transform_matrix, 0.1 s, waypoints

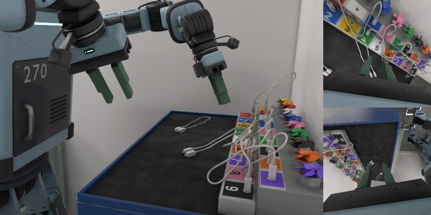R 363 -196 197, 22 45 -87, -96 -5 -27, 30. L 550 78 138, 38 -12 -91, 27 -93 24, 30. Base. Camera 575 -730 310, -22 94 -24, 97 23 0
right matrix: 0.164 -0.961 0.222 0.363 -0.892 -0.049 0.449 -0.196 -0.421 -0.271 -0.866 0.197; gripper: 0.030
left matrix: 0.884 0.266 0.384 0.550 0.335 -0.934 -0.125 0.078 0.326 0.239 -0.915 0.138; gripper: 0.030
base: 0.000 0.000 0.000

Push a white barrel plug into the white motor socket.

right matrix: 0.164 -0.961 0.222 0.364 -0.892 -0.049 0.449 -0.196 -0.420 -0.272 -0.866 0.198
left matrix: 0.858 0.483 0.173 0.520 0.510 -0.840 -0.184 0.046 0.057 0.246 -0.968 0.128
base: 0.000 0.001 0.000
